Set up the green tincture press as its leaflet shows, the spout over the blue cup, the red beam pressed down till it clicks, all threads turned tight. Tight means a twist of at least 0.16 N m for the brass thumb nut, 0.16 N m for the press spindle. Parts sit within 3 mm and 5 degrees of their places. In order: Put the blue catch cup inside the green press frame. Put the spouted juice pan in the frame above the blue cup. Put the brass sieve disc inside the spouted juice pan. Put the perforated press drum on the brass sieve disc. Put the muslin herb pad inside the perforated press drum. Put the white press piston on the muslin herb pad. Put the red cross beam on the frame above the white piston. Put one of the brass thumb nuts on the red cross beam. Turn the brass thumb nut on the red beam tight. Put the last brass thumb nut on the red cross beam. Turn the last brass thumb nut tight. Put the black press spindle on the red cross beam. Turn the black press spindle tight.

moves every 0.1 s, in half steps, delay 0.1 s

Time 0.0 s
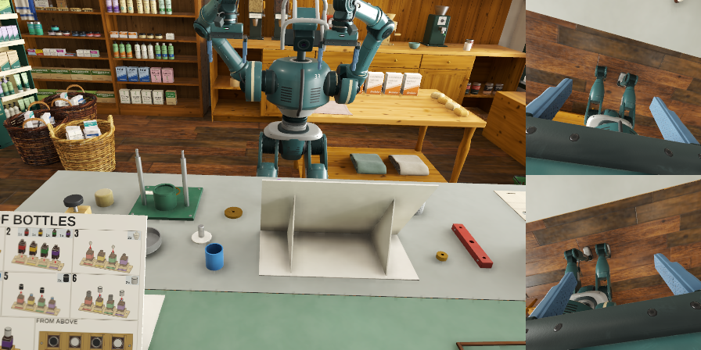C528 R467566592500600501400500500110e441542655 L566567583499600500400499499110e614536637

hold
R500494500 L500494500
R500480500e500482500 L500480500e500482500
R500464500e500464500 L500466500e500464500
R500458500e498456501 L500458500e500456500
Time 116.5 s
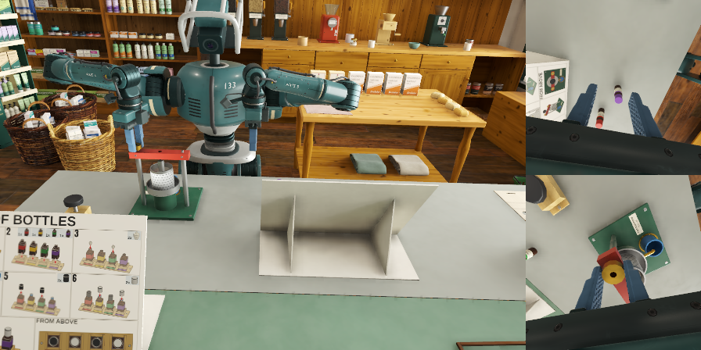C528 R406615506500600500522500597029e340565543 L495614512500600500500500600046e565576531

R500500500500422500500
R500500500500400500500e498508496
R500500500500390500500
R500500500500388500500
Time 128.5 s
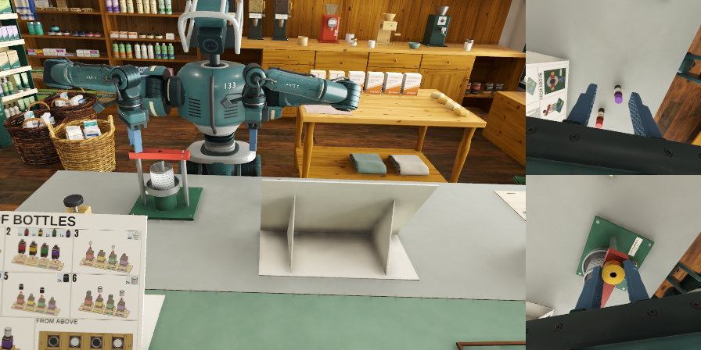C528 R406616506500600500458500591029e340568542 L495614512500600500500500600046e565576531

R500500500500612500500e501486506
R500500500500606500500
R500500500500566500500
R500500500500524500500
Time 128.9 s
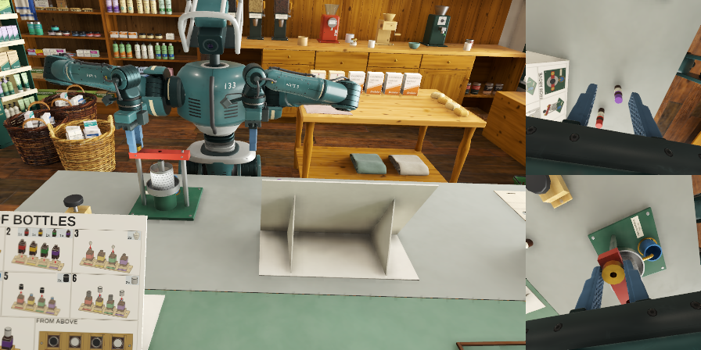C528 R406616506500600500526500597029e340566543 L495614512500600500500500600046e565576531

hold
hold
R500500500500478500511
R500500500500452500500
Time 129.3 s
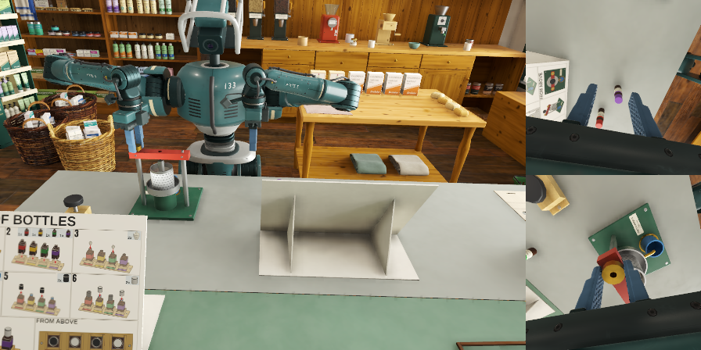C528 R406616506500600500522500598032e340566543 L495614512500600500500500600046e565576531

R500500500500424500500e497504499
R500502500500402500500
R500500500500394500500
R500500500500392500500
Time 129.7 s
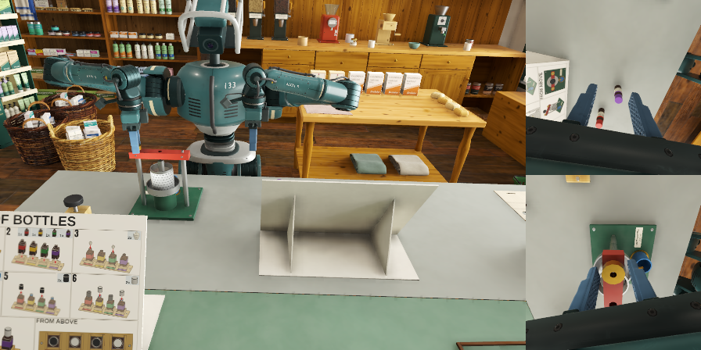C528 R406616506500600500458500591040e340568542 L495614512500600500500500600046e565576531

R500500500500390500500
R500500500500390500500e498510496
R500500500500390500500
R500500500500392500500
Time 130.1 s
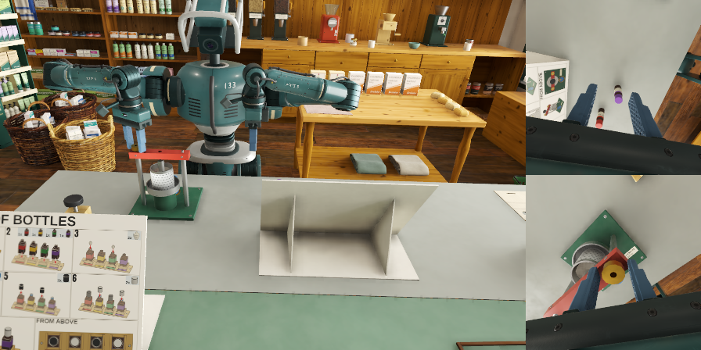C528 R406616506500600500405500532040e339571541 L495614512500600500500500600046e565576531

R500502500500392500500e500510496
R500502500500392500500
R500500500500390500500
R500500500500402500460
